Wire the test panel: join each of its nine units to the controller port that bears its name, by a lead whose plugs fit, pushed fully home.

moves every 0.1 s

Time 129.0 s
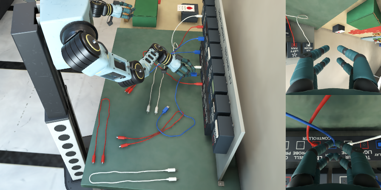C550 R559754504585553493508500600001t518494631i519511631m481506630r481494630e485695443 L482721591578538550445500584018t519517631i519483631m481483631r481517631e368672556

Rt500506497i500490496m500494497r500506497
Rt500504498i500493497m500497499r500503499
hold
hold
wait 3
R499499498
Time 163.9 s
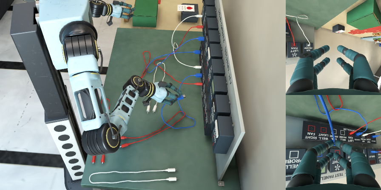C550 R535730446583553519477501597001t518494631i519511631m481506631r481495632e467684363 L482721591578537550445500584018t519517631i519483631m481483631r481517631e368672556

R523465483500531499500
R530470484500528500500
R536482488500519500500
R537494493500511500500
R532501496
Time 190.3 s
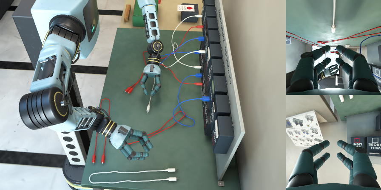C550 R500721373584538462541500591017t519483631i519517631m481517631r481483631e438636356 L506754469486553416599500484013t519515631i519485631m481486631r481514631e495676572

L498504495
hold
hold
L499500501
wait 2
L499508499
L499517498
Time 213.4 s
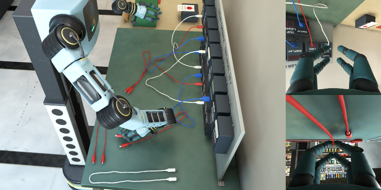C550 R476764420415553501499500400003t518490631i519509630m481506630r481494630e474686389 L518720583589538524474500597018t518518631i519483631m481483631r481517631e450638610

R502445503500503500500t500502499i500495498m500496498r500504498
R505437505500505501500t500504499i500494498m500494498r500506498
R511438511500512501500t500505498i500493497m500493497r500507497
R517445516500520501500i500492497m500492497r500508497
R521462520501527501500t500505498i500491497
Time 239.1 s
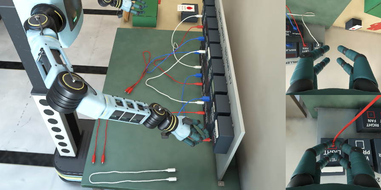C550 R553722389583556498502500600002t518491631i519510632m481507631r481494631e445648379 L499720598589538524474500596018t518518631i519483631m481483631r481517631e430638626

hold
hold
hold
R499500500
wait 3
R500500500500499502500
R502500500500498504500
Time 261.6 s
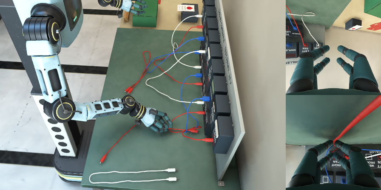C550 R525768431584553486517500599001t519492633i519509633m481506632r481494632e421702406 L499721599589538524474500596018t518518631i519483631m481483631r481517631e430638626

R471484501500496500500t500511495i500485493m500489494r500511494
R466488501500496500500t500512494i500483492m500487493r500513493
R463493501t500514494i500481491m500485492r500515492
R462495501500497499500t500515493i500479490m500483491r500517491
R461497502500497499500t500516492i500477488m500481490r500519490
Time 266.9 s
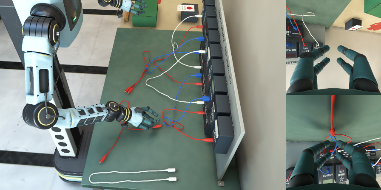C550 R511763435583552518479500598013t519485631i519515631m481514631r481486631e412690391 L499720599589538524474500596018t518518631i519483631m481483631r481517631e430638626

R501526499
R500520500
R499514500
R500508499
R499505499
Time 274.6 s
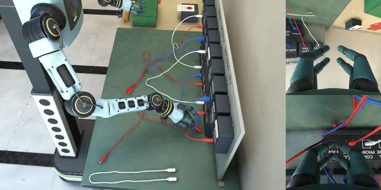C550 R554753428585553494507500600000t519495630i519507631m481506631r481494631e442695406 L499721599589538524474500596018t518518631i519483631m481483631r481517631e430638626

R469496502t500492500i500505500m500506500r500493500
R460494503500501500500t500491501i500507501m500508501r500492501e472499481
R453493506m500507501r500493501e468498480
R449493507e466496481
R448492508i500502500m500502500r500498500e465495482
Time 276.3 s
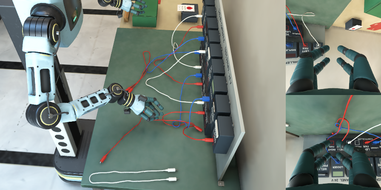C550 R515747435585553494507500600012t519486631i519514631m481514631r481486631e414690391 L499720599589538524474500596018t518518631i519483631m481483631r481517631e430638626

R504504502500501500500
R510509504500502500500
R516514507500503500500
R521518509500504500500
R523521511500504500500
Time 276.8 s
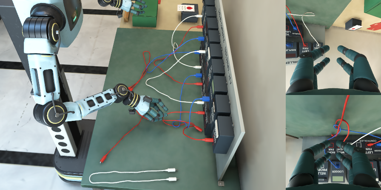C550 R521752437584553490511500599012t519486631i519514631m481514631r481486631e418695396 L499720599589538524474500596018t518518631i519483631m481483631r481517631e430638626

R524522511500504500500
R522523509500503500500
R518522507500502500500
R512521504
R507519502500501500500
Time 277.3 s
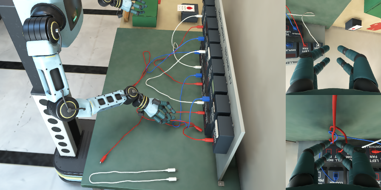C550 R530762440584553487515500599012t519486631i519514631m481514631r481486631e425702408 L499720599589538524474500596018t518518631i519483631m481483631r481517631e430638626

R503516500
R502511499
R501506499
R500503499
hold
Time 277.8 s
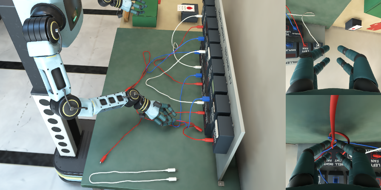C550 R531766440584553487516500599012t519486631i519514631m481514631r481486631e426704411 L499720599589538524474500596018t518518631i519483631m481483631r481517631e430638626

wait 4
R499500498t500505500i500495500m500495500r500505500
hold
R499499498t500506500i500495500m500495500r500505500
Rt500506500i500495500m500495500r500505500
Rt500505500i500495500m500495500r500505500
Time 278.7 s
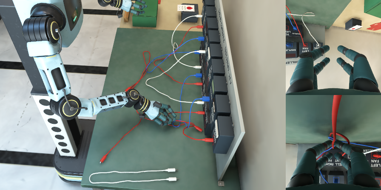C550 R531766440584553487516500599001t519492631i519509631m481509631r481491631e426704411 L499720599589538524474500596018t518518631i519483631m481483631r481517631e430638626

R499498499t500506500i500495500m500495500r500505500
R498492499t500506500i500494500m500495500r500505500
R497484499500499500500t500506499i500493499m500494499r500506499
R496474499500498500500i500492498m500493499r500507499
R496465499t500509496i500489495m500490496r500510496
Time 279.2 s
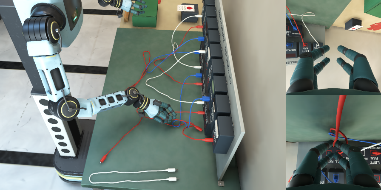C550 R530762440584553488515500599000t519494633i519508633m481506633r481494632e425702408 L499720599589538524474500596018t518518631i519483631m481483631r481517631e430638626

R495459498500498500500t500514493i500482490m500483491r500517491
R493456499500497500500t500518490i500476486m500477486r500523486
R490455499i500476487r500522487
R487456499500497499500m500478487e495482475
R482458499
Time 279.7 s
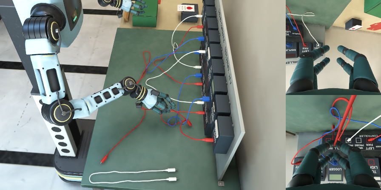C550 R527743440584553490511500599000t519496632i519507632m481505632r481495632e423696398 L499720599589537524474500596018t518518631i519483631m481483631r481517631e430638626

R478461498500498499500
R471467497501498500500
R465475496
R460487495500499500500
R457498494
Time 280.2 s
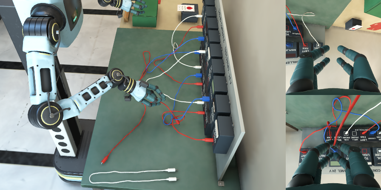C550 R514730439584553493508500600000t519496632i519507632m481505632r481495632e416687388 L499720599589537524474500597018t518518631i519483631m481483631r481517631e430638626

R458510494
R460519495
R464527497
R468532497
R470535498
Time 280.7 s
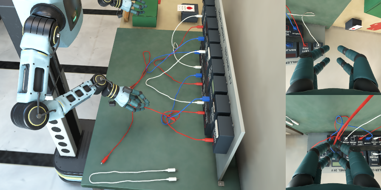C550 R498738437585553493508500600000t519496632i519507632m481505632r481495632e407682385 L499720599589537524474500596018t518518631i519483631m481483631r481517631e430638626

R471536498
R472537498
R472537498
R472537499
R473537499
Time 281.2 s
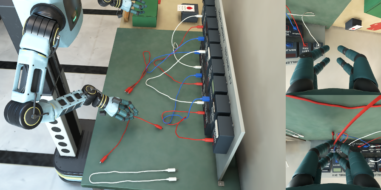C550 R486754436585553493508500600000t519496632i519507632m481505632r481495632e400685388 L498720599589538524474500596018t518518631i519483631m481483631r481517631e430638626

R474535500e492509510
R476533500
R481526500
R486520500
R491512500
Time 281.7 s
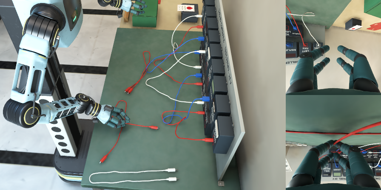C550 R477767437585553493508500600000t519496632i519507632m481505632r481495632e397689393 L498720599589538524474500596018t518518631i519483631m481483631r481517631e430638626

hold
hold
hold
R500500499
hold
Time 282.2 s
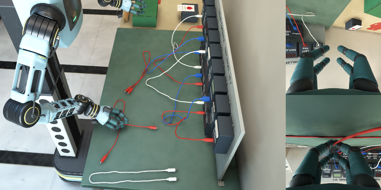C550 R476769437584553493508500600000t519496632i519507632m481505632r481495632e397689393 L498720599589537524474500596018t518518631i519483631m481483631r481517631e430638626

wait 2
Rt500516492
Rt500510494i500484491m500485491r500515491
Rt500499498i500497497m500499497r500501497
Rt500491499i500506499m500508499r500492499
Rt500490499i500508499m500508499r500491499
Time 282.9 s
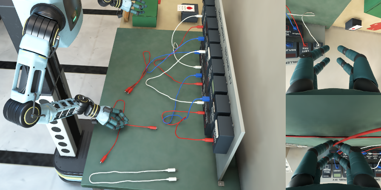C550 R476769437584553493508500600000t519493631i519508631m481507631r481493631e397689393 L498720599589537524474500596018t518518631i519483631m481483631r481517631e430638626

Rt500490499i500508499m500507500r500493500
Rt500496500i500504500
hold
hold
Rt500501500
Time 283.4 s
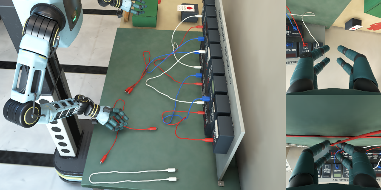C550 R476769437584553493508500600013t519485631i519515631m481514631r481486631e397689393 L498720599589537524474500596018t518518631i519483631m481483631r481517631e430638626

hold
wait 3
R499499500
R500493500
R502485499
R512477498
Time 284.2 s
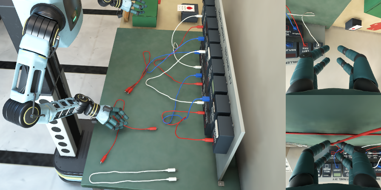C550 R476767437584553493508500600013t519485631i519515631m481514631r481486631e397688392 L498720599589537524474500596018t518518631i519483631m481483631r481517631e430638626

R524474498500501499500
R540475497500503499500
R550479496500504499500
R552483496501504500500
R546487497501503500500
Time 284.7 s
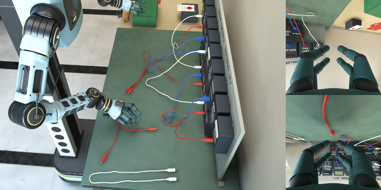C550 R492757435584553490512500599013t519485631i519514631m481514631r481486631e402689391 L498720599589537524474500596018t518518631i519483631m481483631r481517631e430638626

R536489498500502500500
R525492498500502500500
R514495498
R506498499
hold
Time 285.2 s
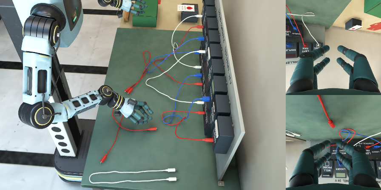C550 R504754434584553488515500599013t519485631i519514631m481514631r481486631e408692393 L499720599589538524474500596018t518518631i519483631m481483631r481517631e430638626

hold
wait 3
R501505498500496499500
R502511496500492500500
R503517494500488500500
R503521493500486500500
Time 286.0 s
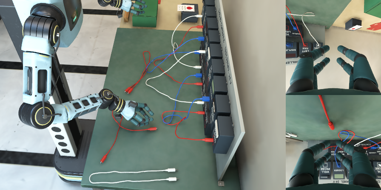C550 R505757434585553494507500600013t519485631i519514631m481514631r481486631e408691392 L499720599589538524474500596018t518518631i519483631m481483631r481517631e430638626

R503524493500486500500
R502525494500487500500e506499499
R501523496500490500500
R500520498
R500515499
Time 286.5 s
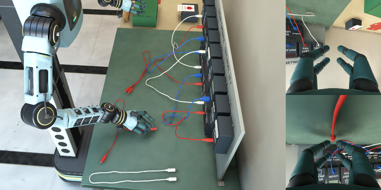C550 R506768432585552509490500600013t519485631i519514631m481514631r481486631e410692392 L499720599589538524474500596018t518518631i519483631m481483631r481517631e430638626

R500511500
R500506500
R500503499
hold
hold
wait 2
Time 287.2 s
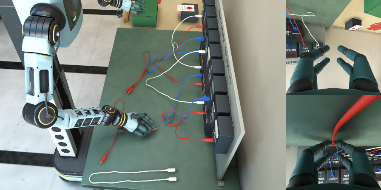C550 R506771432585552509490500599012t519486631i519514631m481514631r481486631e410693394 L499720599589537524474500596018t518518631i519483631m481483631r481517631e430638626

Rt500500501
hold
hold
hold
hold
Rt500499500
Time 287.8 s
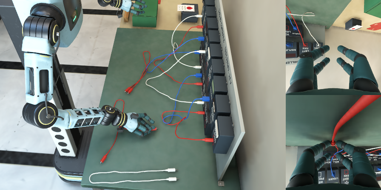C550 R506771432585552509490500599012t519486631i519514631m481514631r481486631e410693394 L498720599589537524474500596018t518518631i519483631m481483631r481517631e430638626

R499501500t500506500i500495500m500495500r500505500
R499502500
hold
Rt500506499i500495500m500495500r500505500
Rt500501499i500499500m500495500r500505500
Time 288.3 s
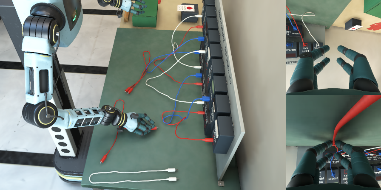C550 R506770432585552509490500599004t518491632i519512632m481508631r481492631e410694394 L498720599589537524474500596018t518518631i519483631m481483631r481517631e430638626

R500502499m500495500
Rt500504499i500495498m500498499r500502499
Rt500508497i500490496m500493496r500507496
Ri500489496m500492496r500508496
Rt500507497
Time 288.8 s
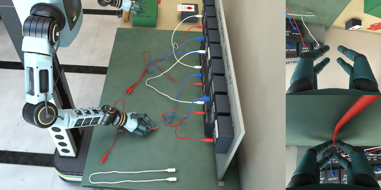C550 R506771432585552509490500599002t518493631i519511631m481506631r481494630e410694394 L498720599589537524474500596018t518518631i519483631m481483631r481517631e430638626

hold
hold
R499494499
R499486499
R500473498i500491496m500494497r500506497
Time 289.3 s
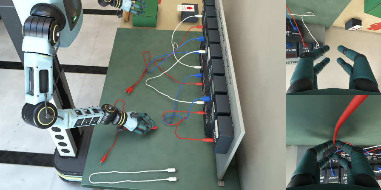C550 R506768432585553509490500600002t518493631i519511631m481506631r481494630e410692393 L499720599589538524474500596018t518518631i519483631m481483631r481517631e430638626

R502464497499502500500t500504499i500493498m500497499r500503499
R511460496499506500500
R520460495500509500500
R530466493500511500500t500505498i500492497m500495498r500505498
R537472492500511500500i500493497m500496498r500504498
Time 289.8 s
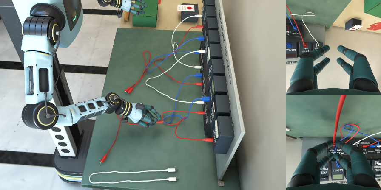C550 R514752429585553499501500600002t518492632i519511632m481507631r481494631e414687387 L498720599589537524474500596018t518518631i519483631m481483631r481517631e430638626

R543480493500509500500
R546488494500506500500
R548494495
R548498497i500492497
R547503499t500506498i500491497m500495498r500505498
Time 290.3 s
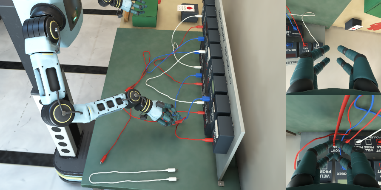C550 R535748427584553493508501600002t518493631i519511632m481507631r481494631e426691393 L499720599589538524474500596018t518518631i519483631m481483631r481517631e430638626

R546507501t500506497i500490496m500494497r500506497
R542512502t500507497i500489496m500493497r500507497
R536514504m500492497r500508497
R527512504i500488495
R519507503
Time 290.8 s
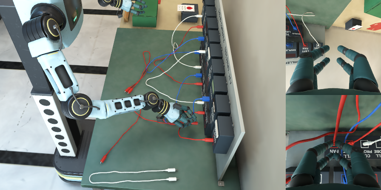C550 R552753428584553493508501600002t518493631i519511632m481506631r481494631e439695403 L499720599589538524474500596018t518518631i519483631m481483631r481517631e430638626

R511503501
R505501500i500490496m500494497r500506497
R501501500t500504498i500493497m500497498r500503498
hold
hold
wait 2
